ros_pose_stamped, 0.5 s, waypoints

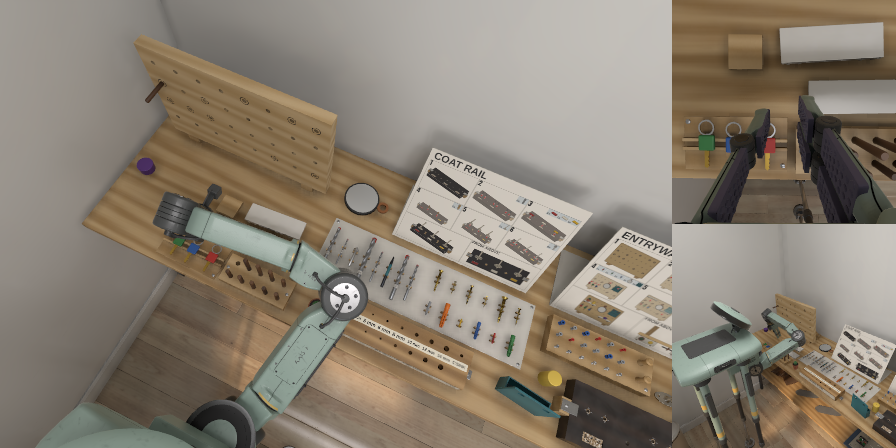R 619 269 156, 33 1 -94, 2 -100 0, 26. Base. Camera 358 -109 1100, 39 12 -92, 43 -90 7
pose: {position: {x: 0.6192, y: 0.2695, z: 0.1560}, orientation: {x: -0.986, y: -0.012, z: -0.169, w: 0.004}}
gripper: {position: 0.0258}
base: {forward: 0.0000, left: 0.0000, turn_left: 0.000}

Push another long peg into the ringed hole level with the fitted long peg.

pose: {position: {x: 0.5787, y: 0.1847, z: 0.1290}, orientation: {x: -1.000, y: -0.010, z: 0.001, w: -0.001}}
